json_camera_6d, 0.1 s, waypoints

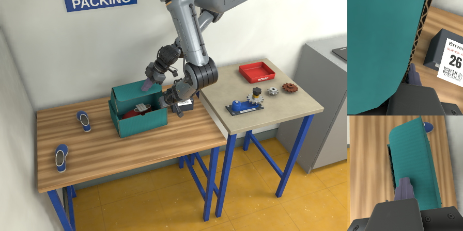R -134 -129 1422, -55 64 54, -39 -77 51, 0. L -50 -52 1555, -28 22 93, 89 -30 34, 13. Base. Camera 1083, 0 -76 -65
{"right": {"position": [-0.134, -0.129, 1.422], "rotation": [-0.737, -0.066, -0.672, -0.394, -0.766, 0.507], "gripper": 0.000}, "left": {"position": [-0.050, -0.052, 1.555], "rotation": [-0.350, -0.931, 0.109, 0.893, -0.296, 0.340], "gripper": 0.013}, "base": [0.000, 0.000, 0.000]}

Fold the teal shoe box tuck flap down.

{"right": {"position": [-0.139, -0.120, 1.442], "rotation": [-0.745, -0.071, -0.663, -0.390, -0.760, 0.520], "gripper": 0.000}, "left": {"position": [-0.049, -0.053, 1.555], "rotation": [-0.338, -0.935, 0.103, 0.896, -0.287, 0.338], "gripper": 0.000}, "base": [0.000, 0.000, 0.000]}
